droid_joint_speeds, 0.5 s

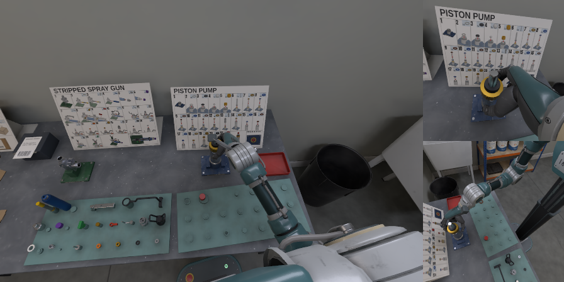R joints -4 16 -10 113 3 -62 60, 509 -146 146, 26 41 -87, 83 -55 -1, 63, tips 15 8 124, 23 86 125, 7 86 125, -10 41 66, -21 39 59. Torso joints 872. Base. Head -15 55. Camera 122 -22 783, 55 -15 -82, -26 -97 0

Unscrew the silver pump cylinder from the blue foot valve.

[0.00, -0.01, 0.00, -0.02, -0.01, 0.02, 0.00, 0.37, 0.000, 0.007, 0.000, 0.000, -0.006, 0.000, 0.000, -0.005, 0.000, 0.000, 0.000, 0.000, 0.000, 0.000, 0.000, 0.000, 0.000, 0.000, 0.000, 0.00, 0.00]
